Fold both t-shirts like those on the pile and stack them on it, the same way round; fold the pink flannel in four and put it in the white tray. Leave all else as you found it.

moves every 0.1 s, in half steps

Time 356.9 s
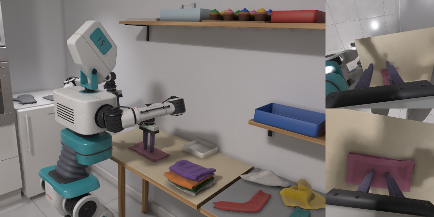C516 R484679635500600500429500570045e519589573 L426640671512599488570500571048e348594701

R500510500
R500510500
hold
R500508500500500500497
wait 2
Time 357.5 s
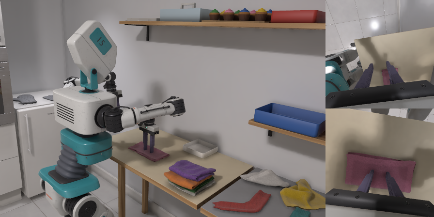C516 R484680635500600500429500570045e519589573 L426640671513599488570500571048e348594701

hold
hold
hold
R500508500499500501496
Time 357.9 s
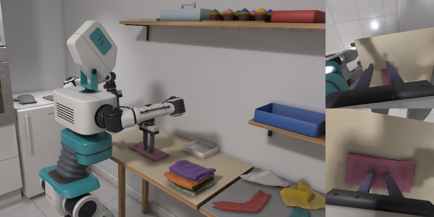C516 R484680635500600500429500570039e519589573 L426640671513598488570500571048e348594701

hold
R499508499500500500496
hold
R500508497500500500496
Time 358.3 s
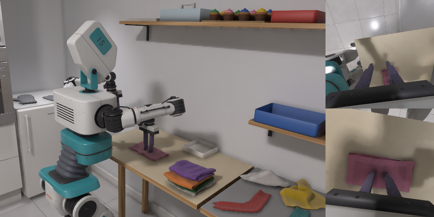C516 R484680635500600501429500570033e519589573 L426640671513598488570500571048e348594701

hold
R500508497499500501495
hold
R500508497500500500496
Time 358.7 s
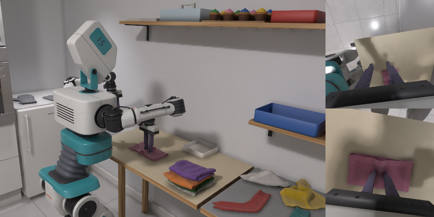C516 R484680635500600500428500570029e519590573 L426640671513598488570500571048e348594701

hold
R500508497497500500495
hold
R500508497499500501495
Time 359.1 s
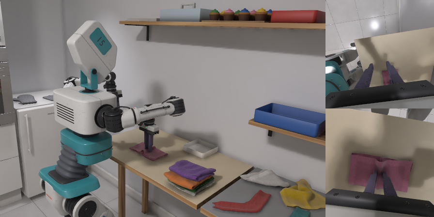C516 R484680635500600500428500570018e519589573 L426640671513598488570500571048e348594701

hold
R500508497500500500495
hold
R500508497499500499495
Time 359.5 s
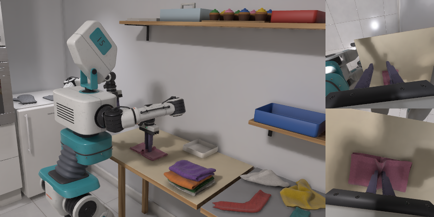C516 R484680635500600501428500570013e519590573 L426640671513598488570500571048e348594701

hold
R500508497499500501494
hold
R500506497499502501495
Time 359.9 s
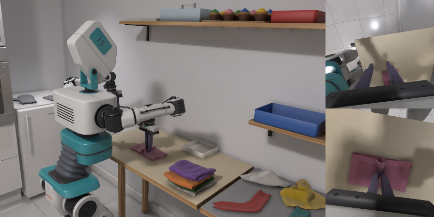C516 R484680635500600500428500570010e519590573 L426640671513598488570500571048e348594701

R500506497499502499495
R500506497499500499495
hold
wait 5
R500496497
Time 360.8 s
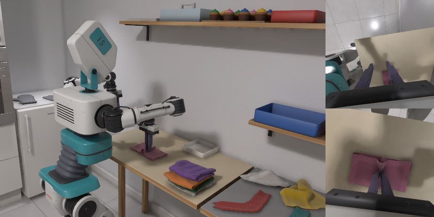C516 R484680635500600500429500570010e519589573 L426640671513598488570500571048e348594701

R500484497
R500476500
R501472501
R501470501
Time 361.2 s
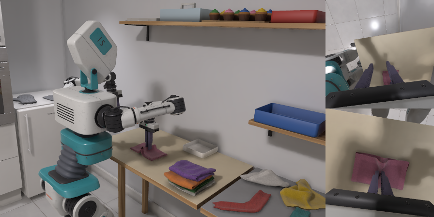C516 R484675635500600500429500570010e519587572 L426640671512598488570500571048e348594701

R500468500
R500468500
R501466501
R501464501500504500500
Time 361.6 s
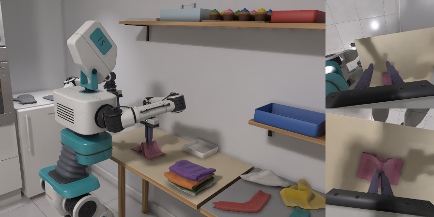C516 R484668635500600500429500570010e519584571 L426640671512598488570500571048e348594701

R504464502501508499500e499474490
R508462500501510499500
R510460502501510499500
R513458502501510499500
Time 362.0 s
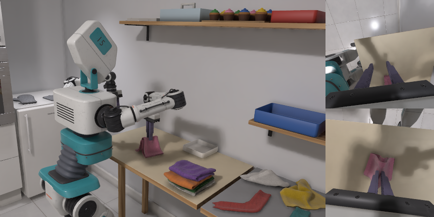C516 R485660636501600501433500574010e519579569 L426640671512599488570500571048e348594701

R514456500501510499500
R514454500501510499500
R516458502501510499500
R508474503
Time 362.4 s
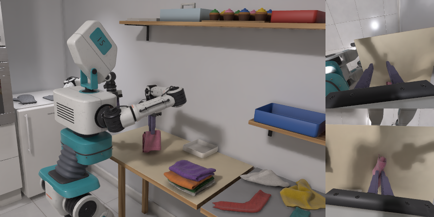C516 R489650636502600502439499579010e518575566 L426640671512598488570500571048e348594701

R503492500
hold
hold
hold
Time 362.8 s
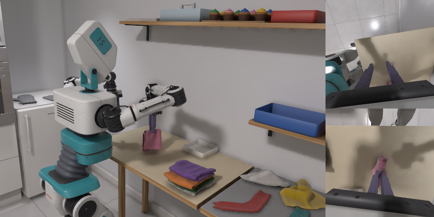C516 R489649636502600502439500579010e518575566 L426640671512598488570500571048e348594701

hold
hold
hold
hold
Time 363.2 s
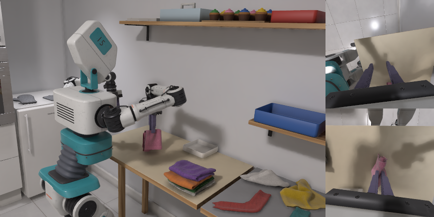C516 R489649636502600502439500579010e518575566 L426640671512598488570500571048e348594701

hold
hold
hold
hold
